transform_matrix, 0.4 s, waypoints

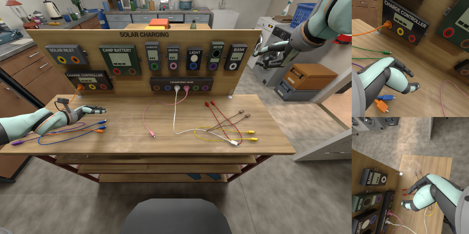R 538 -270 332, 71 54 -45, 0 -64 -77, 11, tips 13 23 104, 13 56 105, 6 36 62. L 528 349 95, 39 -81 -44, -76 -56 35, 10, tips 13 -23 104, 13 -56 105, 5 -36 62. Base. Head 0 42. Camera 142 0 503, 64 0 -76, 0 -100 0
right matrix: 0.703 -0.003 0.711 0.538 -0.547 -0.642 0.538 -0.270 0.454 -0.767 -0.453 0.332; gripper: 0.011; thumb: 0.013 0.023 0.104; index: 0.013 0.056 0.105; middle: 0.006 0.036 0.062
left matrix: 0.526 -0.756 0.390 0.528 -0.200 -0.555 -0.807 0.349 0.827 0.347 -0.443 0.095; gripper: 0.010; thumb: 0.013 -0.023 0.104; index: 0.013 -0.056 0.105; middle: 0.005 -0.036 0.062
base: 0.000 0.000 0.000
head: 0.001 0.741

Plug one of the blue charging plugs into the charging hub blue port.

right matrix: 0.703 -0.003 0.712 0.537 -0.547 -0.642 0.537 -0.270 0.455 -0.767 -0.453 0.333; index: 0.013 0.057 0.105; middle: 0.005 0.036 0.062
left matrix: 0.270 -0.903 0.336 0.497 -0.553 -0.431 -0.713 0.453 0.788 0.007 -0.615 0.065; middle: 0.005 -0.037 0.062
